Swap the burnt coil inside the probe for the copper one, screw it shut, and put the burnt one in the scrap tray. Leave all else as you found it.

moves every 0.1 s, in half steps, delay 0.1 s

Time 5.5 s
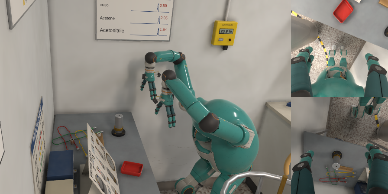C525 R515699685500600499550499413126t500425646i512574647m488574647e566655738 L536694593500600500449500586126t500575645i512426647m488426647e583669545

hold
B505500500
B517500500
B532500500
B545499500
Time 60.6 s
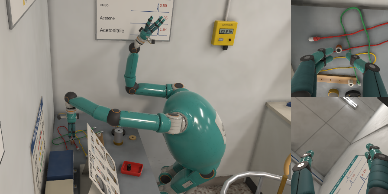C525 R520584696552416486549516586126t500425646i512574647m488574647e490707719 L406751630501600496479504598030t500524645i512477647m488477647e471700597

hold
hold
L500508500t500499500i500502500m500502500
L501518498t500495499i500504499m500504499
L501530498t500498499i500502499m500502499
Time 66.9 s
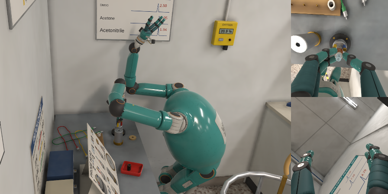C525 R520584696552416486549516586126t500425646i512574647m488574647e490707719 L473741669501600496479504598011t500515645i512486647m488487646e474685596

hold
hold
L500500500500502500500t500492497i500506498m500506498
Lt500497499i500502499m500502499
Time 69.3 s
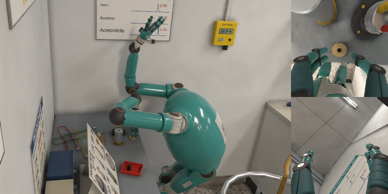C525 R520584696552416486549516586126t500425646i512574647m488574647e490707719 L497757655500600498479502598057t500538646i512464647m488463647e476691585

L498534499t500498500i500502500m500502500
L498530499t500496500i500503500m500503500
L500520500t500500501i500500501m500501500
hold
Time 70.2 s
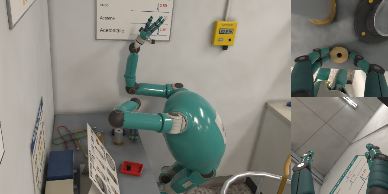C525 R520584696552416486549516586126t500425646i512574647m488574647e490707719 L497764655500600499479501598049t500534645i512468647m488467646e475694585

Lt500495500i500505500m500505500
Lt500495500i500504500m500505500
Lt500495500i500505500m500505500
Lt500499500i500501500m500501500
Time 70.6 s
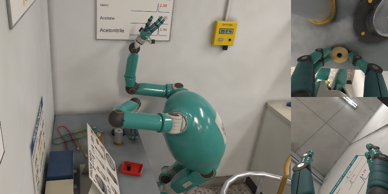C525 R520584696552416486549516586126t500425646i512574647m488574647e490707719 L497764655500600499479501598041t500530646i512472647m488473647e475694585

Lt500494498i500503499m500503499
Lt500490497i500506498m500506498
Lt500488497i500508498m500508498
L500500500
L500496500
L500488500m500508498
L500478500i500508498
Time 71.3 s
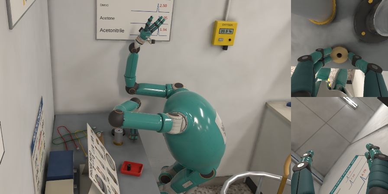C525 R520584696552416486549516586126t500425646i512574647m488574647e490707719 L497764655500600498479502598039t500529645i512473646m488473646e475694585

L500468500
L499446502
L495424503
L489410509e516450500
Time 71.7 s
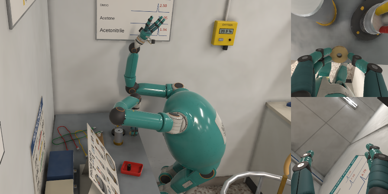C525 R520584696552416486549516586126t500425646i512574647m488574647e490707719 L496754655500600498479502598039t500529645i512473646m488473646e476690585

L483404517e513452506
L471408528e510456519
L459416536
L447436546
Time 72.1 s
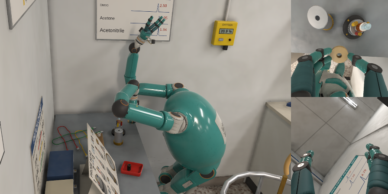C525 R520584696552416486549516586126t500425646i512574647m488574647e490707719 L490732661500600498479502598039t500529645i512473646m488473646e479678588

L441462550
L452490540500500500500
L469510526
L485512511
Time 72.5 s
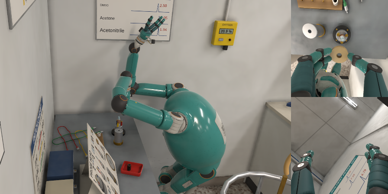C525 R520584697552416486549516586126t500425646i512574647m488574647e490707719 L480727669501600498479502598039t500529645i512473646m488473646e478678595

hold
L500500500
hold
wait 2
L491502498
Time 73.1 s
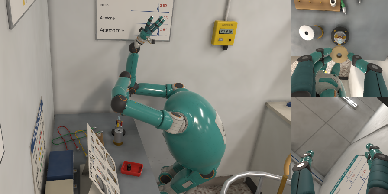C525 R520584696552416486549516586126t500425646i512574647m488574647e490707719 L479728670500600498479502598039t500529645i512473646m488473646e477679597

L483506496
L476510495
L476512495
L478514495
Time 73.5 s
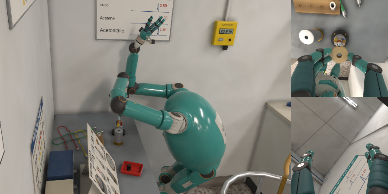C525 R520584696552416486549516586126t500425646i512574647m488574647e490707719 L475730669500600498479502598039t500529645i512473646m488473646e476680596

L483516496
L491514498
L497512500
L500510500
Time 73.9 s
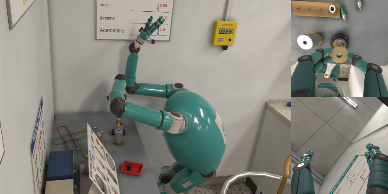C525 R520584696552416486549516586126t500425646i512574647m488574647e490707719 L472733668500600498479502598039t500529645i512473646m488473646e476682595

L500510500
L500512500
L500516500
L502514501
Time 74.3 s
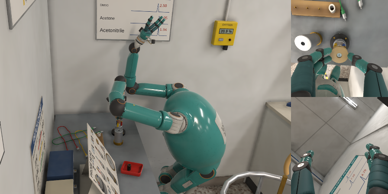C525 R520584696552416486549516586126t500425646i512574647m488574647e490707719 L472736668500600498479502598039t500529645i512473646m488473646e475683595

L502510501
hold
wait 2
Lt500495499i500504499m500504499
L500500500500502500500t500499500i500501500m500501500
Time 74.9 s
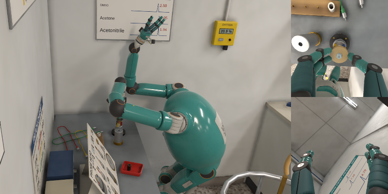C525 R520584696552416486549516586126t500425646i512574647m488574647e490707719 L473737668500600498479502598039t500529645i512473646m488473646e475685595

Lt500501500i500498500m500498500
L500494500t500503500i500497500m500497500
L500476500t500504500i500496500m500496500
L500458494t500508500i500492500m500492500e510474498
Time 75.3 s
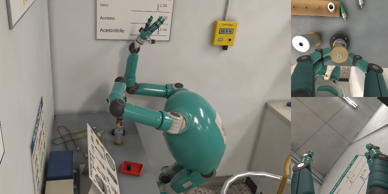C525 R520584696552416486549516586126t500425646i512574647m488574647e490707719 L472735668500600498480502598045t500532645i512470646m488470646e475684595

L502456470500496500500t500509500i500490500m500490500
L506468441500490500500i500491500m500491500
L507490419500488500500t500504500
L507508409498488499500t500502500
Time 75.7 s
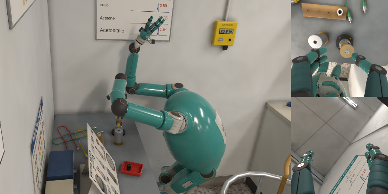C525 R520584697552416486549516586126t500425646i512574647m488574647e490707719 L473728660500600498475501597062t500540645i512461646m488461646e478680589

L508522412498488499500
L506530423500488500500
L503532447500488500500
L502528473498488499500
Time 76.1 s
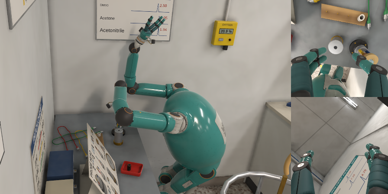C525 R520584696552416486549516586126t500425646i512574647m488574647e490707719 L475734642500600499466501594064t500541645i512460646m488460646e485683571

L501516490498492499500
hold
hold
hold
L500512503t500498500i500502500m500502500e500498500
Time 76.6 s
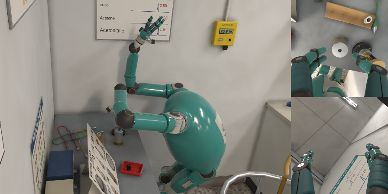C525 R520584696552416486549516586126t500425646i512574647m488574647e490707719 L475736639501600498462502592064t500541645i512460646m488460646e487685567

L500528503t500494500i500505500m500505500e498504499
L499550502t500498500i500502500m500502500e494516500
L500568500t500494500i500505500m500505500e493526496
L500574500t500502500i500499500m500499500e491530498
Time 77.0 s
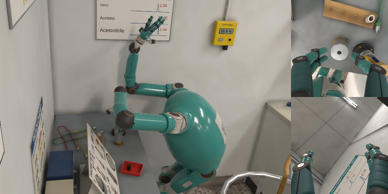C525 R520584696552416486549516586126t500425646i512574647m488574647e490707719 L475743640501600498462502592058t500538645i512463646m488463646e486686567

L500572500t500502500e491530498
L500556500e493524499
L500534500
L500518500
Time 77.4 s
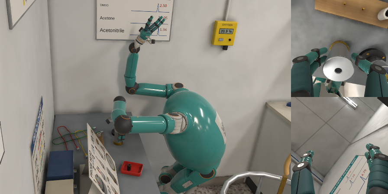C525 R520584696552416486549516586126t500425646i512574647m488574647e490707719 L475757640501600498462502592059t500539645i512462646m488462646e484693567

hold
hold
hold
Lt500495500i500505500m500505500
hold
